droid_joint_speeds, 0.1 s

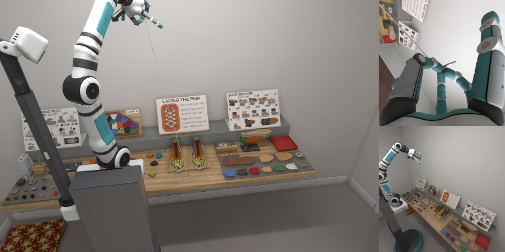R joints 31 -16 62 6 76 5, 434 -189 1047, 77 -34 -54, 41 -38 83, 0, tips 0 -10 134, 102 -33 138, 7 8 133, -4 2 134, -102 -33 138. Torso joints 909. Base. Camera -833 -279 1203, 85 -6 -53, -10 -99 -5

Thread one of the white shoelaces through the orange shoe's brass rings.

[-0.23, -0.01, -0.04, -0.05, 0.13, 0.11, 1.00, 0.000, 0.000, 0.000, 0.000, 0.000, 0.000, 0.000, 0.000, 0.000, 0.000, 0.000, 0.000, 0.000, 0.000, 0.000, 0.000, 0.000, 0.000, 0.00]
